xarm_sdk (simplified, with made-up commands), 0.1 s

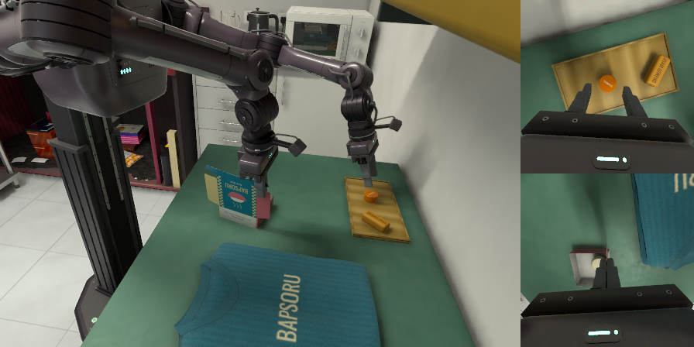R 492 -37 132, 4 13 -99, 5 -99 -13, 0. L 712 236 81, 38 -3 -93, -8 -100 0, 53. Base. Camera 724 -603 568, -33 78 -53, 91 41 4
right.set_servo_cartesian([491.9, -36.7, 132.4, -172.5, -2.5, 2.3])
right.set_gripper_position(0)
left.set_servo_cartesian([712.2, 236.0, 81.1, -179.9, -22.3, -4.7])
left.set_gripper_position(408)
base.move(0.0, 0.0, 0.0)

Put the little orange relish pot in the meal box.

right.set_servo_cartesian([492.1, -37.0, 132.2, -172.4, -2.4, 2.3])
left.set_servo_cartesian([714.8, 234.5, 72.9, -179.9, -22.3, -4.8])
base.move(-0.1, 0.1, 0.0)
